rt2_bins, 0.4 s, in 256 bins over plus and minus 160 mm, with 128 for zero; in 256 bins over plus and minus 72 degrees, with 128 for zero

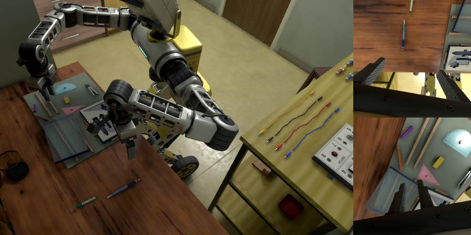R 498 -42 811, 0 0 -100, -63 -78 0, 23. L 325 345 904, 0 0 -100, 0 -100 0, 110. Base. Camera 444 792 1586, -36 -53 -77, -88 47 9

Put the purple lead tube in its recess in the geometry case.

0 158 98 107 128 128 78 202 128 128 128 128 128 128 0 128 128 128
